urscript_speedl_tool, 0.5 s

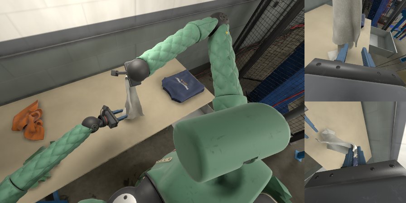R -74 540 526, -26 77 59, -32 -64 70, 13. L -113 779 432, 70 41 58, 64 0 -77, 41. Base. Camera 1828, 7 82 57, 100 -9 0

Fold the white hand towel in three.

speedl(in_tool([0.000, 0.000, 0.000, 0.00, 0.00, 0.00]), a=5) # right
rq_move(241) # right
speedl(in_tool([0.000, 0.000, 0.000, 0.00, 0.00, 0.00]), a=5) # left
rq_move(160) # left
set_base([0.000, 0.000, 0.000])
